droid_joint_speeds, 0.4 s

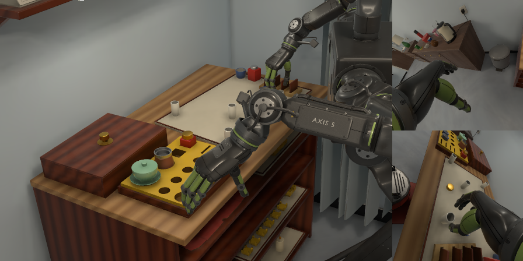R joints 52 112 -89 98 149 -45 -92, 255 -527 888, 1 0 -100, 73 68 1, 47, tips 15 16 125, 23 78 126, 7 78 126, -10 41 66, -21 39 59. L joints 60 113 -47 122 84 -67 41, 339 488 1098, 0 0 -100, -92 -38 0, 96, tips 15 12 123, 21 -106 124, 4 -106 125, -13 -107 122, -28 -104 102. Torso joints 424. Base. Camera 185 1368 1750, 18 -86 -49, -98 -18 -6

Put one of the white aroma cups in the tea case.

[0.03, -0.06, -0.10, -0.03, 0.03, 0.06, -0.07, 0.51, 0.000, 0.000, 0.000, 0.000, 0.000, 0.000, 0.000, 0.000, 0.000, 0.000, 0.000, 0.000, 0.000, 0.000, 0.000, 0.00, 0.00, 0.00, 0.00, 0.00, 0.00, 0.00, 0.00, 0.000, 0.000, 0.000, 0.000, 0.000, 0.000, 0.000, 0.000, 0.000, 0.000, 0.000, 0.000, 0.000, 0.000, 0.000, 0.000, 0.000, 0.000, 0.000]
